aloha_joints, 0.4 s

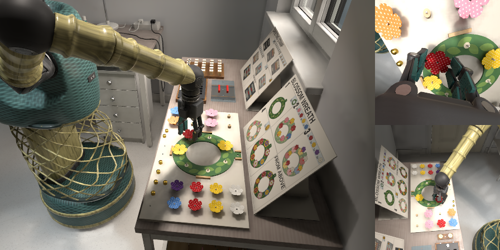R joints 132 33 38 111 -63 -58 -14, 696 -178 57, 0 0 -100, 92 -39 0, 55. Torso joints 444. Camera 856 -939 694, -17 77 -61, 98 22 0
[2.296, 0.584, 0.665, 1.934, -1.093, -1.010, -0.243, 0.49, 0.444]

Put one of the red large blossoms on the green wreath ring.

[2.294, 0.583, 0.662, 1.935, -1.095, -1.002, -0.233, 0.47, 0.444]
